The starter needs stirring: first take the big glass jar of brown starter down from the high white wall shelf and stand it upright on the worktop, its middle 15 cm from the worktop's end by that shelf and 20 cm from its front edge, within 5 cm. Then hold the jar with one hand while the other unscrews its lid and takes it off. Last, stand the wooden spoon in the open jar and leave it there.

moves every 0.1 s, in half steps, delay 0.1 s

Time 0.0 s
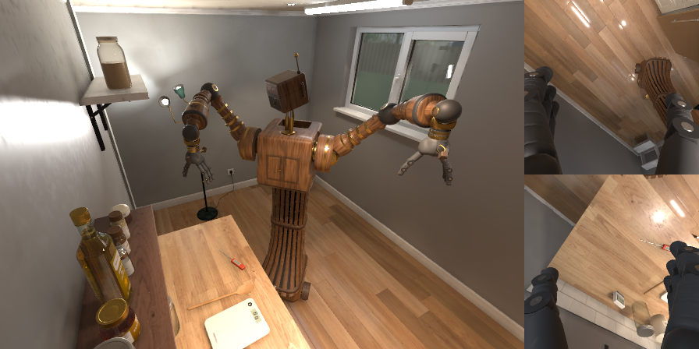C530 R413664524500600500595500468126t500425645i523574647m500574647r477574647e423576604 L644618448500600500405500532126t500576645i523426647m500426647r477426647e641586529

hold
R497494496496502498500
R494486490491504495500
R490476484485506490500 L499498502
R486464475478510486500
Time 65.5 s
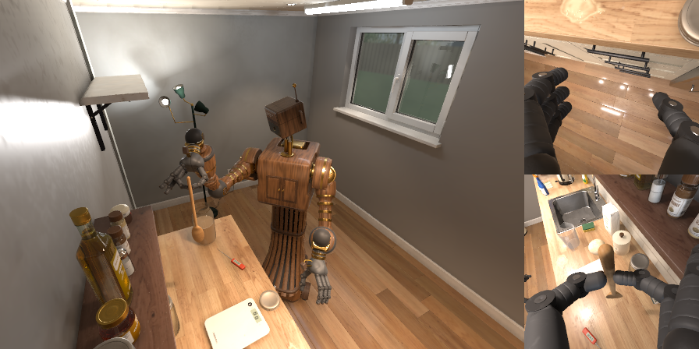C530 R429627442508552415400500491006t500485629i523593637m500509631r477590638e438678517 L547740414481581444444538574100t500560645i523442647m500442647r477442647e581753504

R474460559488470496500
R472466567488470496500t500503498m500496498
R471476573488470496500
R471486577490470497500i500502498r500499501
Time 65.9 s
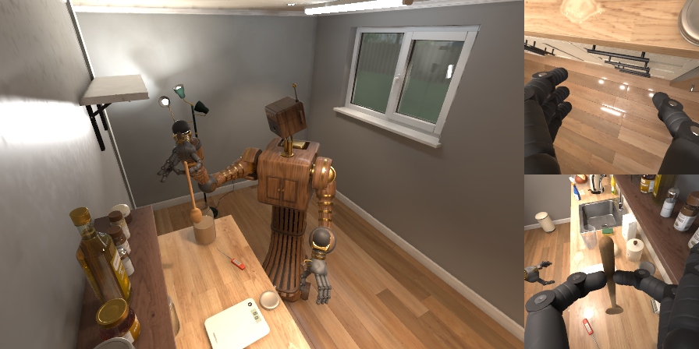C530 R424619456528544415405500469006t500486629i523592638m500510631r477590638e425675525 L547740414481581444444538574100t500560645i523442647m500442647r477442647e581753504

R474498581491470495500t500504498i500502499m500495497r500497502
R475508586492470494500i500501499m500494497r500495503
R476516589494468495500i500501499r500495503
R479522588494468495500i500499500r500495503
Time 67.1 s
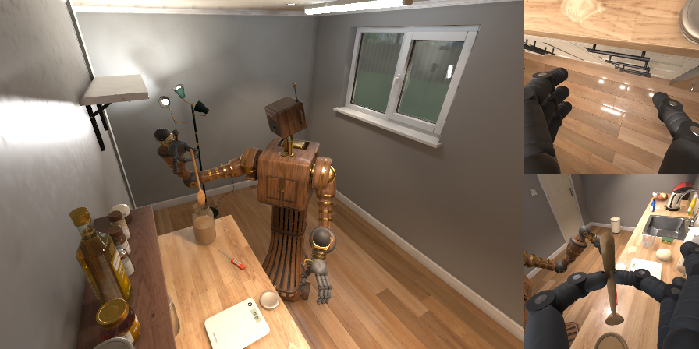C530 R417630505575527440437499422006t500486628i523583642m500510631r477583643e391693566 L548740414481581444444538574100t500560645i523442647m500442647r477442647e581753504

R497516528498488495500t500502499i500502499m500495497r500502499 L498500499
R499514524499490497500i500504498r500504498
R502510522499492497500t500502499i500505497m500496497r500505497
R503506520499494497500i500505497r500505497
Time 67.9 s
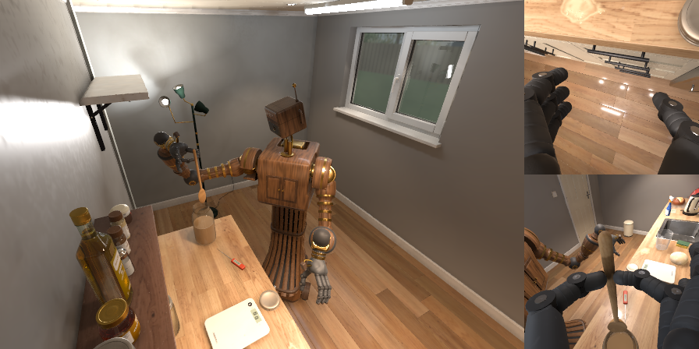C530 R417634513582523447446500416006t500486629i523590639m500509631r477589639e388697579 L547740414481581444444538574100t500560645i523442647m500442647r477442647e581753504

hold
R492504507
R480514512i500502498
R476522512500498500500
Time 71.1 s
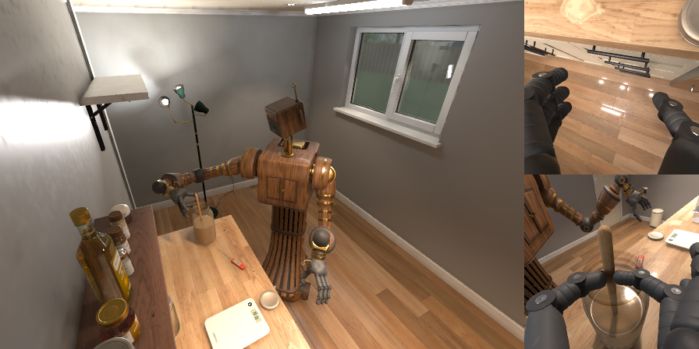C530 R410699516592523468467501406006t500486630i523590638m500509631r477590638e389712610 L547740414481581444444538574100t500560645i523442647m500442647r477442647e581753504

Rt500497500m500503500
Rt500495500m500504500
Rt500490500i500505497m500511500r500505497
Rt500488500i500509494m500515500r500509494
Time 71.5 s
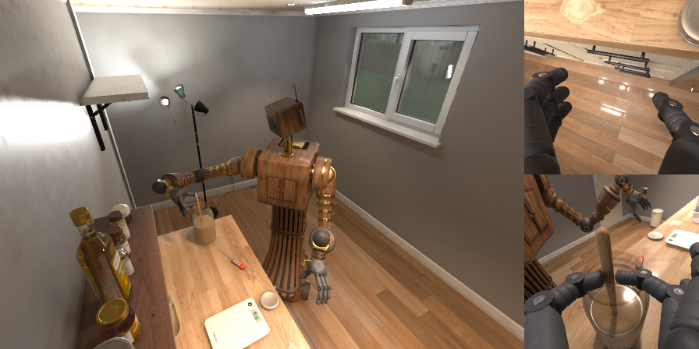C530 R410699516592523468467500406012t500483630i523590638m500512631r477590638e389712610 L547740414481581444444538574100t500560645i523442647m500442647r477442647e581753504

Ri500509493m500512499r500509493
Rt500495499i500507494r500506495
Rt500498500r500503497
Rt500499500i500503497m500501500r500503498
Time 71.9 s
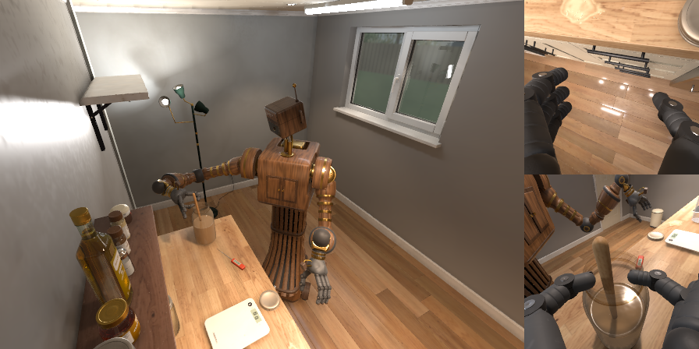C530 R410699516592523468467500406034t500473629i523600631m500525630r477598633e389712610 L547740414481581444444538574100t500560645i523442647m500442647r477442647e581753504

hold
R502498501r500504496 L503498504
hold
R500500500i500501500 L500500500
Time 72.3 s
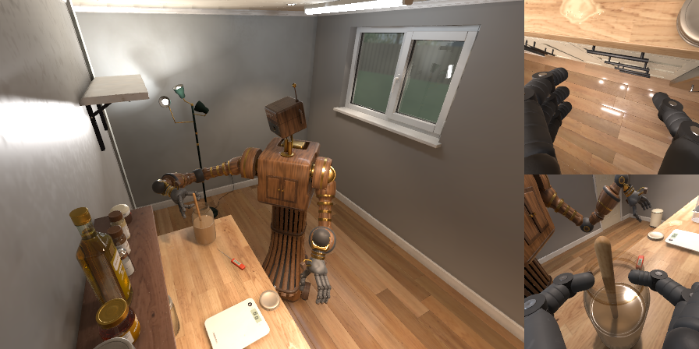C530 R410699517592523468467500406036t500472629i523602629m500526630r477601631e390712610 L547740414481581444445538574100t500560645i523442647m500442647r477442647e581753504

R496500498 L502500496
R493496501
R486490506
R477482510499502502500
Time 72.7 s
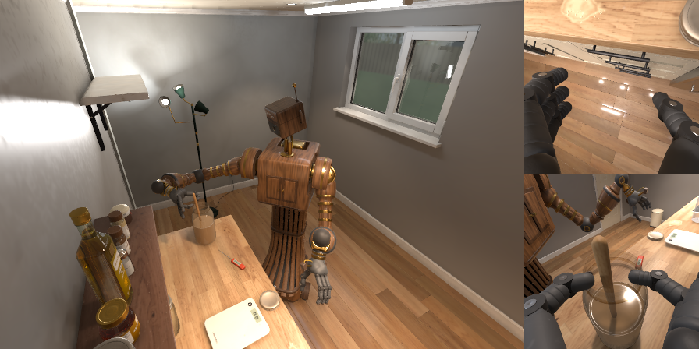C530 R409699516592523468467501406036t500472629i523603629m500526630r477602629e390712609 L547740414481581444444538574100t500560645i523442647m500442647r477442647e581753504

R463468515502506505500
R454456519504510509500 L499500502
R451448520505512512500
R454444519504514513500
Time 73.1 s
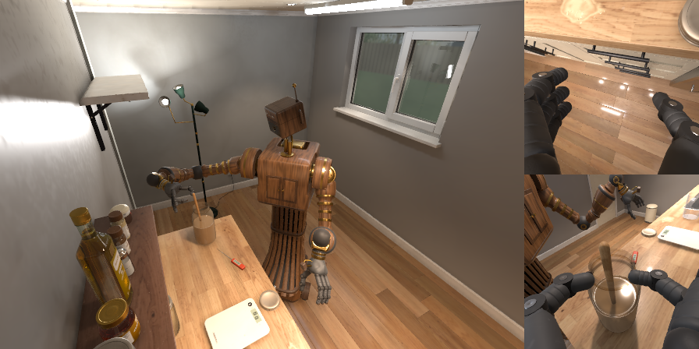C530 R400691520589528464462501407036t500472629i523603629m500526630r477602629e388706611 L547740414481581444444538574100t500560645i523442647m500442647r477442647e581753504

R458448516504514513500
R463454515505512512500
R472466510504510509500
R483480507
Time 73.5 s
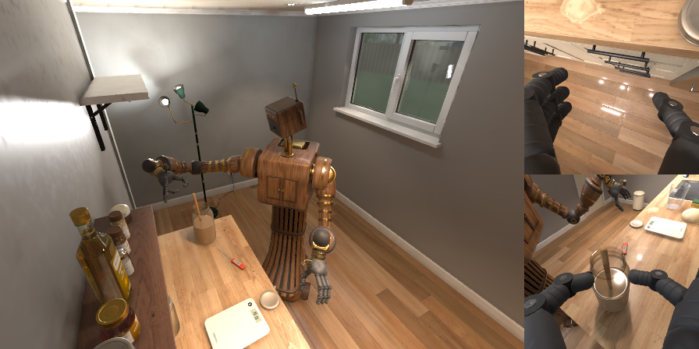C530 R391681523582537456453500412036t500472629i523603629m500526630r477602629e386698612 L547740414481581444444538574100t500560645i523442647m500442647r477442647e581753504

R494490503502502501500
hold
R500500500
hold
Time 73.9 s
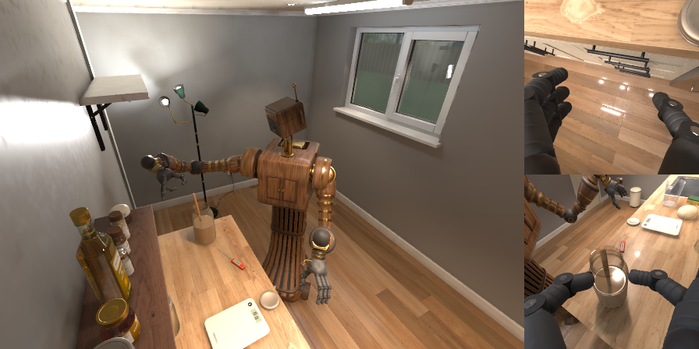C530 R389679523581539455451500413036t500472629i523603629m500526630r477602629e386697611 L547740414481581444444538574100t500560645i523442647m500442647r477442647e581753504

hold
hold
hold
hold
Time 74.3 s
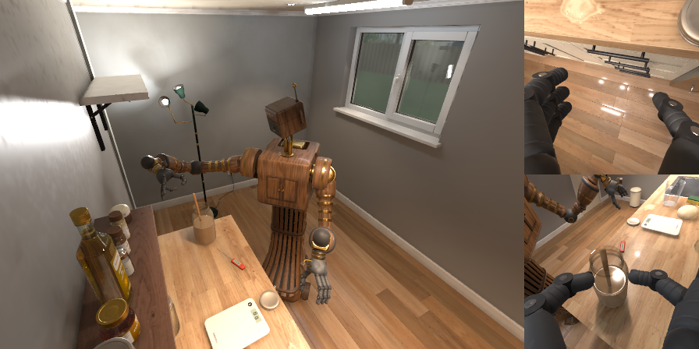C530 R389679523581539455451500413036t500472629i523603629m500526630r477602629e386697611 L547740414481581444444538574100t500560645i523442647m500442647r477442647e581753504

hold
hold
hold
hold
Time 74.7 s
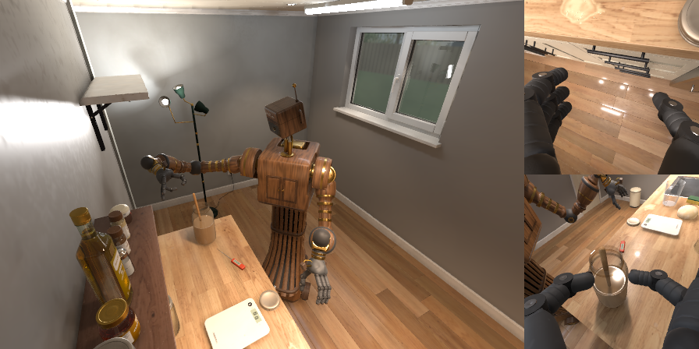C530 R389679523581539455451500413036t500472629i523603629m500526630r477602629e386697611 L547740414481581444444538574100t500560645i523442647m500442647r477442647e581753504

hold
L502498501
L498500499
hold
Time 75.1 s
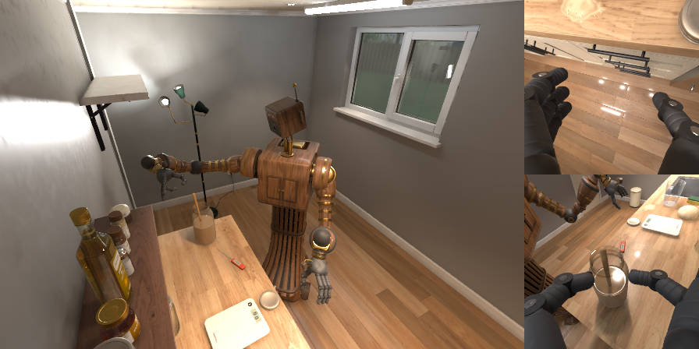C530 R389679523581539455452500413036t500472629i523603629m500526630r477602629e386697611 L548740414481581444444538574100t500560645i523442647m500442647r477442647e581753504

hold
L500498500
hold
hold
L504500502
hold
hold
hold
hold
hold
L500498500
hold
hold
hold
hold
hold
hold
hold
hold
hold
hold
R501498503 L501498503
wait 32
L501498503
R501498503
hold
hold
R499500502
hold
hold
hold
R501500498
hold
hold
L500500500
hold
hold
hold
hold
hold
hold
hold
hold
hold
hold
R502498501
L501496503
R500500500
R501500498
hold
hold
hold
L502500501
R499500502 L499500502
hold
hold
hold
hold
hold
hold
hold
hold
hold
hold
hold
hold
hold
hold
hold
hold
hold
hold
hold
L502498501
R501498503
hold
R498500499
hold
L499498502
hold
hold
L504500500
hold
L502500501
hold
hold
hold
hold
hold
hold
hold
hold
hold
hold
hold
hold
R501498503
hold
R500500500 L500500500
R500500496 L501500498
hold
hold
L502498501
hold
L499500502
done
